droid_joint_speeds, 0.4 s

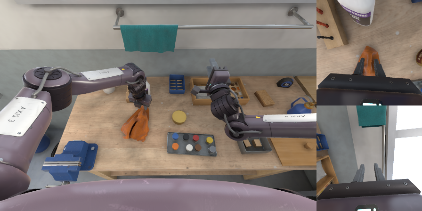R joints 79 57 -126 118 69 -47 -38, 588 -217 345, 100 0 -2, 2 0 100, 28. L joints 76 13 -110 58 -58 -3 119, 576 89 50, 10 -3 -99, -32 -95 -1, 28. Torso joints 920. Base. Head 0 56. Camera 128 -2 738, 55 0 -83, 0 -100 0

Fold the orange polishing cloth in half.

[-0.09, 0.14, 0.26, 0.20, -1.03, -0.40, 0.60, 0.74, 0.09, 0.05, 0.00, 0.13, -0.06, 0.01, -0.09, 0.74, 0.000, 0.000, 0.000, 0.000, 0.00, 0.00]
